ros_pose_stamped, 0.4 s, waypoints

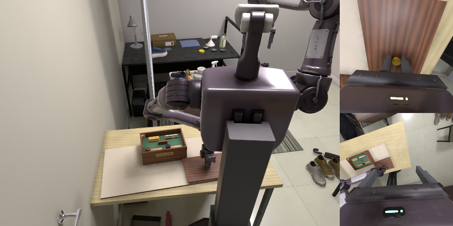R 476 -123 1457, 0 0 -100, 0 -100 0, 110. L 246 81 839, 0 0 -100, -97 -26 0, 25. Base. Camera -655 174 1878, 80 10 -60, 10 -99 -3
right_pose: {position: {x: 0.4757, y: -0.1226, z: 1.4568}, orientation: {x: 1.000, y: 0.000, z: -0.001, w: 0.001}}
right_gripper: {position: 0.1100}
left_pose: {position: {x: 0.2463, y: 0.0815, z: 0.8387}, orientation: {x: -0.794, y: 0.607, z: -0.001, w: 0.002}}
left_gripper: {position: 0.0254}
base: {forward: 0.0000, left: 0.0000, turn_left: 0.000}

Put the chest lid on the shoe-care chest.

left_pose: {position: {x: 0.2460, y: 0.0819, z: 0.8412}, orientation: {x: -0.795, y: 0.607, z: -0.001, w: 0.003}}
left_gripper: {position: 0.0000}
